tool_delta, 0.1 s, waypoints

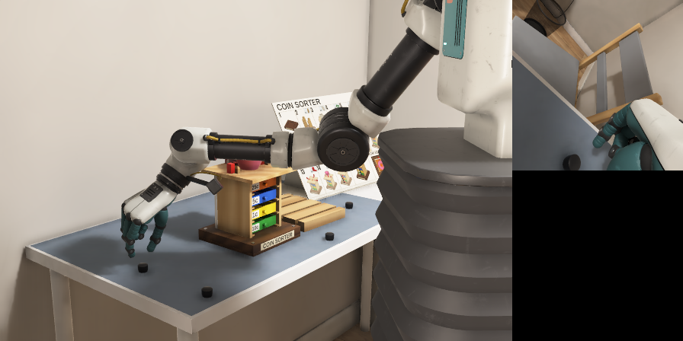R -235 465 1204, -21 96 16, -70 -3 -72, 18, tips 15 24 124, 15 70 125, 6 43 75, -10 40 66, -21 39 59. Base. Camera 516, 0 24 97, 100 1 0

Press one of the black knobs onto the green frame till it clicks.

R502499508500500500501t500500500i499500500m500501500r500500501l500500499 B500500500
